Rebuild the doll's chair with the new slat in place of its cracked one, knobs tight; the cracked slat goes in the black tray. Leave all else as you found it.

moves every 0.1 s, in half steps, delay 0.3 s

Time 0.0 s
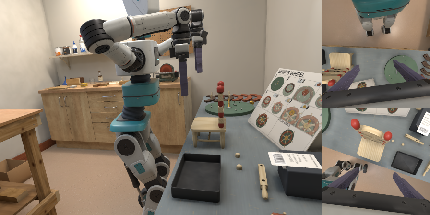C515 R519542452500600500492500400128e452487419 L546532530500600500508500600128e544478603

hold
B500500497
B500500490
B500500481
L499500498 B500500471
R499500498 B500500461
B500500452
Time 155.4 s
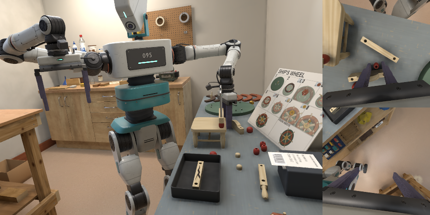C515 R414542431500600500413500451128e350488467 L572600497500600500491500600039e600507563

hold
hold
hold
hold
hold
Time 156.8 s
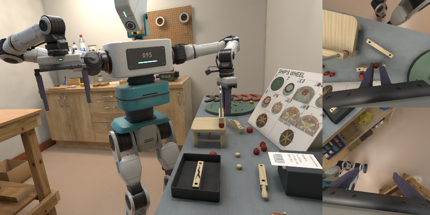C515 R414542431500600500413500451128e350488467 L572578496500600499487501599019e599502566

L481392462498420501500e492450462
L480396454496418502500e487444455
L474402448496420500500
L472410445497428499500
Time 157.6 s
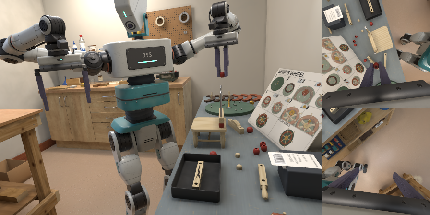C515 R414542431500600500413500451128e350488467 L563533479502600496408503540019e594480551

L496550491498496501500
L499548498e504512500
L500536500
L500522500
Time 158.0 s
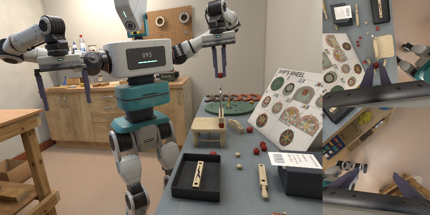C515 R414542430500600500413500451128e350488467 L559535472503600495403504525019e591477542

L498512501
L499506503
hold
hold
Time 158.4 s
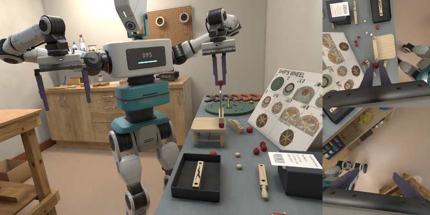C515 R414542431500600500413500451128e350488467 L559542472503600495403504525019e592479542

L500512500
L500526500
L500550500506500504500
L500572500510500506500
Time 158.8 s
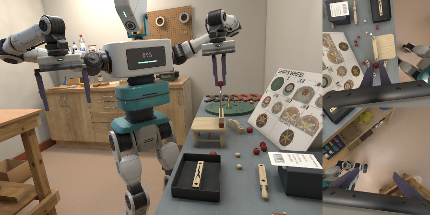C515 R414542430500600500413500451128e350488467 L559543472503600494403504525019e592479542

L499584498507500505500
L500582500503500501500
L500560500e504516494
L500536500500500500520
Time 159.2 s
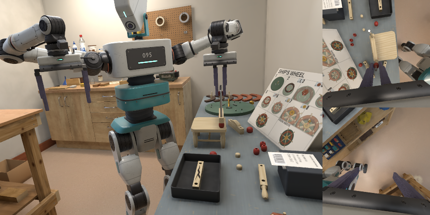C515 R414542430500600500413500451128e350488467 L559555472500600500403500525019e593484540

L500516500
L500506500
hold
hold
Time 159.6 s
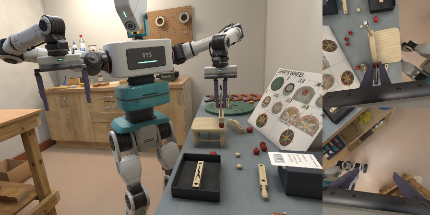C515 R414542430500600500413500451128e350488467 L559567472500600501403500525019e594488537

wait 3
L500468500
L500432500
L500404500
L502390499
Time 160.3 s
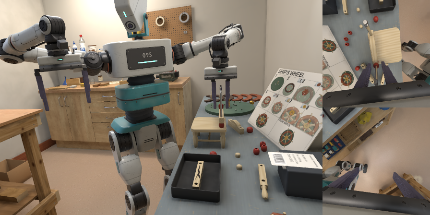C515 R414542431500600500413500451128e350488467 L559567472500600500403500525039e594489537

L503396496e486458503
L507416487500500500500e484462495
L522450469
L539486447
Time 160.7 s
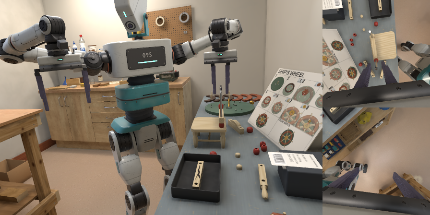C515 R414542431500600500413500451128e350488467 L559551472500600500403500525039e593482539

L553524427
L557552418
L558570420
L554580424
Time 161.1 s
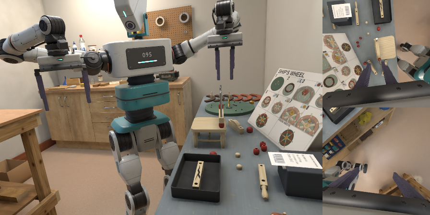C515 R414542431500600500413500451128e350488467 L564536465500600500403500525039e590477535

L550588430
L548594434
L542600441
L537604448
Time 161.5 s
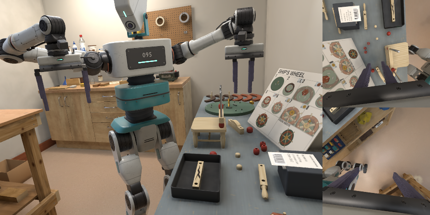C515 R414542431500600500413500451128e350488467 L576550448499600501403499525039e586485522

L531606460
L523602471
L512582483
L505554493
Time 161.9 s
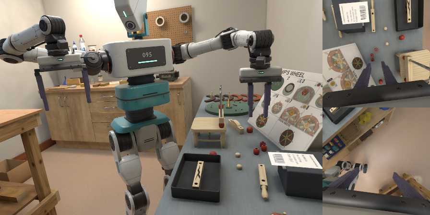C515 R414542430500600500413500451128e350488467 L584571435499600501403499525039e581497509

L502526499
hold
hold
L502500499
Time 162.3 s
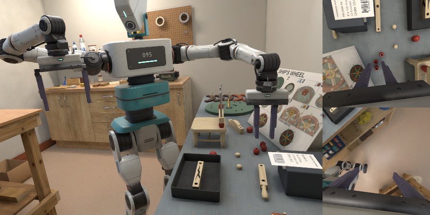C515 R414542430500600500413500451128e350488467 L587588431499600501403499525039e577508504

hold
hold
L498526501
L498550501
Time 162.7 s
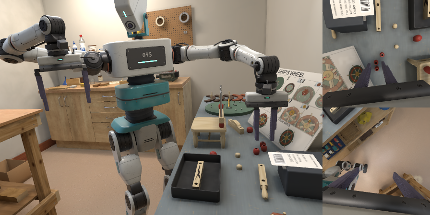C515 R414542430500600500413500451128e350488467 L588589431500600500403500525039e577508504

L500552500
L499538498
L500520500
hold
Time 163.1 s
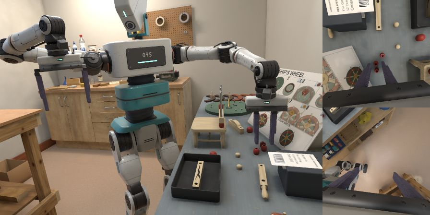C515 R414542431500600500413500451128e350488467 L587595431500600500403500525039e576511503

hold
L500500500500500500461
hold
hold
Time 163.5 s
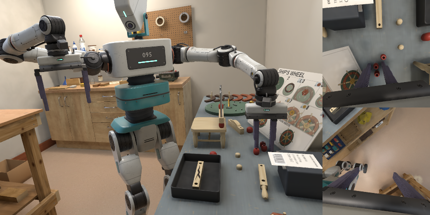C515 R414542431500600500413500451128e350488467 L588600431500600500403500525039e575514503

hold
hold
hold
hold
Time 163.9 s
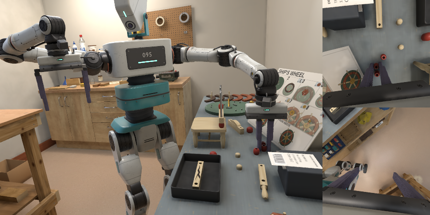C515 R414542431500600500413500451128e350488467 L588600431500600500403500525020e575514503

hold
L500468500
L500434500e511456508
L496404502
L488388504
L480382505500500500500
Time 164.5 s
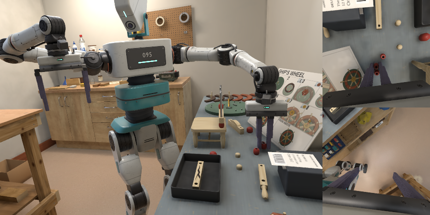C515 R414542430500600500413500451128e350488467 L588595431500600500403500525019e576513503

L471384510499500498500
L465388515
L457390517497500499500
L449396519
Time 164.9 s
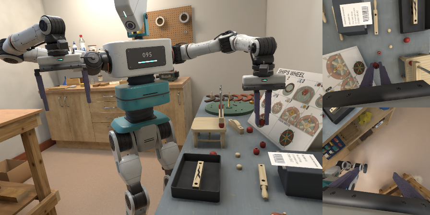C515 R414542430500600500413500451128e350488467 L584571432501600499403501525019e579499507

L441400520497500499500
L432408525e488440521
L427416528499498498500e487446518
L424438527e488464513
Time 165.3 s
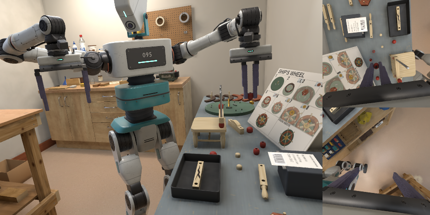C515 R414542431500600500413500451128e350488467 L574547436502600497403503525019e580486512

L428466527500500500500e492474511
L445506520
L468536512
L487550504
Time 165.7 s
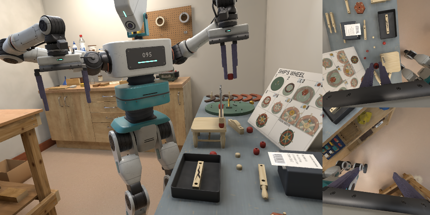C515 R414542431500600500413500451128e350488467 L558531442504600495403505524019e578475516

L496546500498500501500
L500534500
L500524500
L500514500
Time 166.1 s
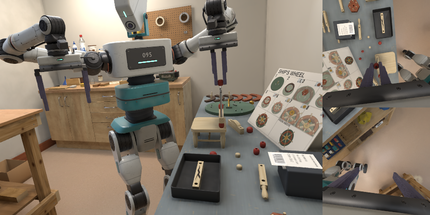C515 R414542430500600500413500451128e350488467 L552537444503600495403504524019e578475517

L498506501
L499502503
hold
hold
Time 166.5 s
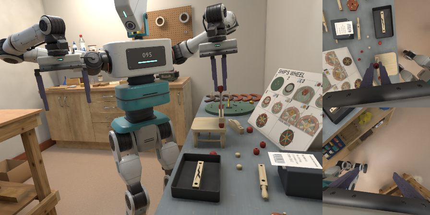C515 R414542430500600500413500451128e350488467 L552543444503600494403505524019e580478517

L498510501
L498526501503500501500
L500552500506500504500
L502572499510500506500
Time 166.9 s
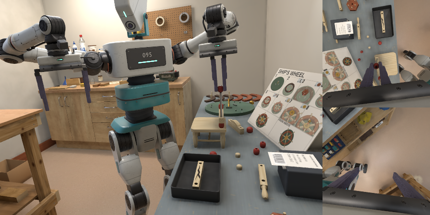C515 R414542430500600500413500451128e350488467 L552543445503600494403505524019e580478517

L502582499507500505500
L502582499
L500562500
L500538500500500500520e501510497
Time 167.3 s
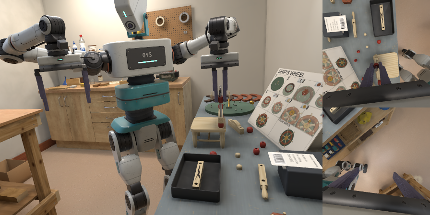C515 R414542431500600500413500451128e350488467 L552553445501600499403501525019e581483515

L500516500500500500500
hold
L500500500
hold
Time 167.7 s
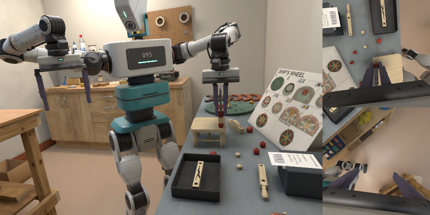C515 R414542431500600500413500451128e350488467 L552567445500600500403500525019e582489513

hold
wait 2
L500466500
L500430500
L500400500
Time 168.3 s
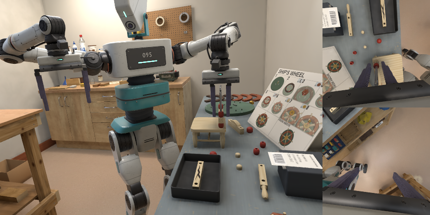C515 R414542431500600500413500451128e350488467 L552567445500600500403500525039e581489513

L498386501
L499380507
L502386521
L505410551500504500500
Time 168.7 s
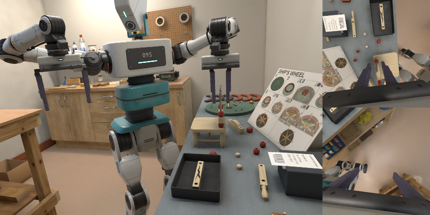C515 R414542431500600500413500451128e350488467 L552551445500600500403500524039e581483514

L508442579500508500500e524470566
L511480602502512499500
L511514613502516499500
L511544611501518502500
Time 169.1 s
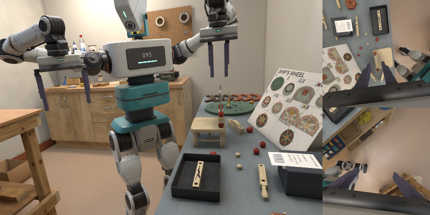C515 R414542430500600500413500451128e350488467 L553529452500600499404500527039e580474520

L510564605501518502500
L507580595503518501500
L506592584503518501500e527546572
L507602572503518501500
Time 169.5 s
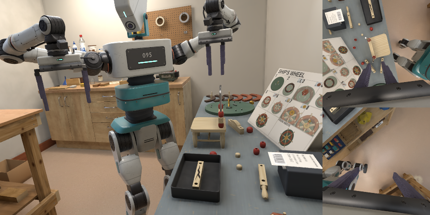C515 R414542431500600500413500451128e350488467 L555533476500600499407501538039e590475539

L505608560503518501500
L504614547502514499500
L503616537500512500500
L500614527
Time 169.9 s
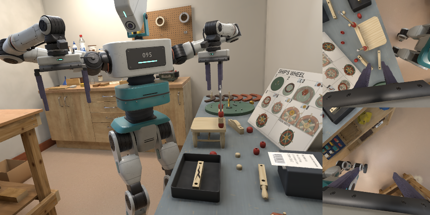C515 R414542431500600500413500451128e350488467 L557554493500600500414500550039e597486556

L500606518500502500500e505536502
L500582509e502520490
L501554502
L502526499
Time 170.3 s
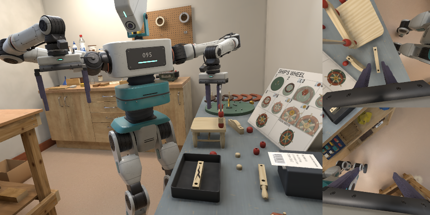C515 R414542431500600500413500451128e350488467 L558579501500600500417500556039e599498562

hold
hold
hold
L500524500
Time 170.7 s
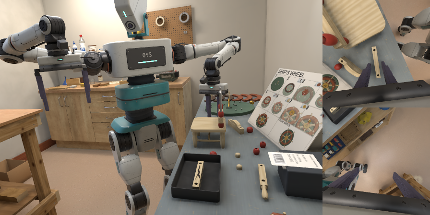C515 R414542430500600500413500451128e350488467 L558589501500600500418500557039e600502561

L500548500
L500550500
L500536500
L500520500
hold
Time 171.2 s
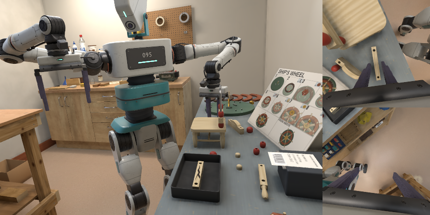C515 R414542431500600500413500451128e350488467 L558594502500600500418500557039e600504559

hold
L500500500500500500461
hold
hold
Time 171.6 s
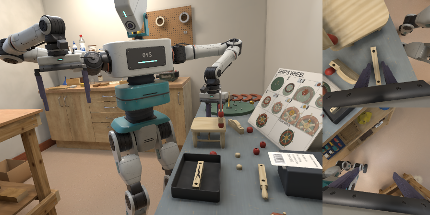C515 R414542431500600500413500451128e350488467 L558600502500600500418500557039e600506558

hold
hold
hold
hold
hold
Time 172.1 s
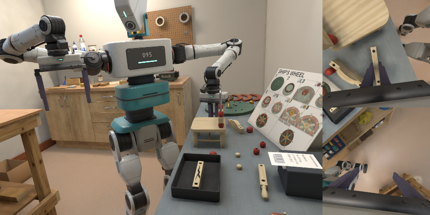C515 R414542431500600500413500451128e350488467 L558600502500600500418500557017e600506558

L500466500
L500430500
L499404498e497464521
L500390496e496458513
L500382491e496456509
L499380489500498500500e492454502
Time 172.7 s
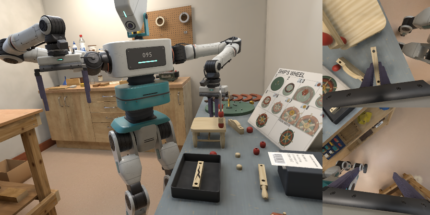C515 R414542431500600500413500451128e350488467 L558590501500600500417500556017e600504560

L498382483500492500500
L498382474500488500500
L500384464500484500500
L498388456497482499500
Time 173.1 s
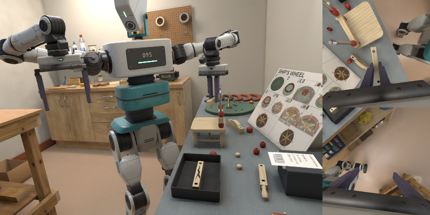C515 R414542431500600500413500451128e350488467 L558564499500600499417501555017e599494563

L497394444497480499500e479440453
L497402430497478499500
L497422412496478497500
L497446399496480497500
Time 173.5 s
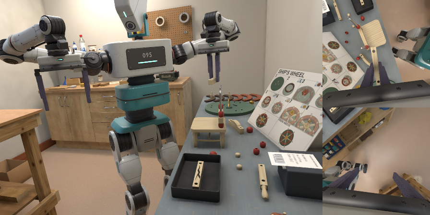C515 R414542431500600500413500451128e350488467 L557538491501600498411502545017e596484557

L495484395496484497500
L496522402495488498500
L497556428495492498500e487510451
L501572457497494499500e499518471
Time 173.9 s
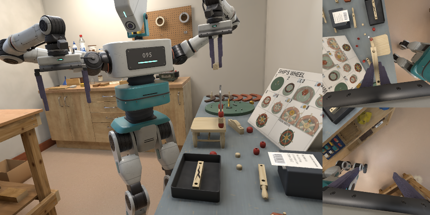C515 R414542431500600500413500451128e350488467 L556524474502600497405503532017e589473541

L502566481
L500554496
L500538500
L500524500
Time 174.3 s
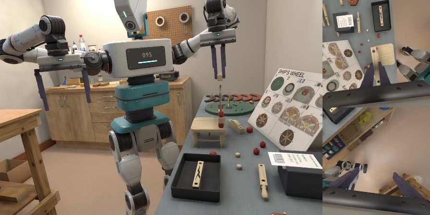C515 R414542430500600500413500451128e350488467 L555535458503600496403504524017e585474529

L501514502
L499514503498500501500
hold
hold
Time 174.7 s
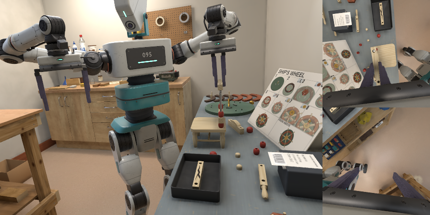C515 R414542431500600500413500451128e350488467 L555541458503600496403504524017e586477528

L500498504505500506500
L500486504511500508500
L500484500509500504500
hold
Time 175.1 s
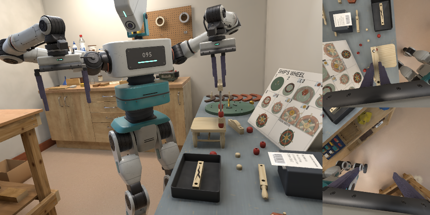C515 R414542431500600500413500451128e350488467 L555541458503600495403504524017e586477528

hold
hold
L503502501487500497500
L503502501478502495500
